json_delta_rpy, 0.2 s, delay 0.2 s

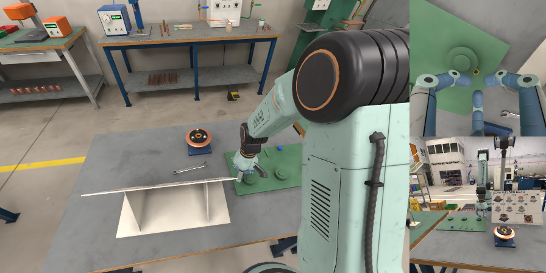R 395 -31 911, 0 0 -100, 11 99 0, 22, tips 0 -19 133, 17 9 133, -16 9 132. Base. Camera 49 195 1551, 67 -13 -73, -18 -98 0

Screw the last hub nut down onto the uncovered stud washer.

{"arm": {"position": {"x": 0.6, "y": 0.6, "z": -6.1}, "rotation": {"roll": -0.1, "pitch": -0.4, "yaw": 14.8}}}
